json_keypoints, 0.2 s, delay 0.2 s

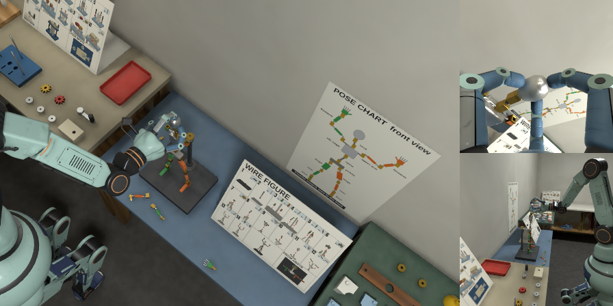R 472 -271 1104, 100 -8 -4, -5 -87 50, 33, tips 0 -26 132, 20 12 132, -20 12 133. Base. Camera -22 -675 2192, 41 18 -89, 56 -82 9
{"arm": {"points": [352.6, -261.6, 1108.7, 473.4, -248.6, 1090.7, 470.7, -294.2, 1116.8], "thumb": [0.0, -25.5, 132.1], "index": [20.4, 12.2, 132.0], "middle": [-20.2, 12.3, 132.5]}, "base": [0.0, 0.0, 0.000]}

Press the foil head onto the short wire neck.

{"arm": {"points": [347.9, -261.1, 1110.6, 468.9, -245.0, 1090.6, 465.9, -296.8, 1120.2], "thumb": [0.0, -30.1, 132.2], "index": [24.3, 14.7, 132.0], "middle": [-24.5, 14.9, 132.8]}}
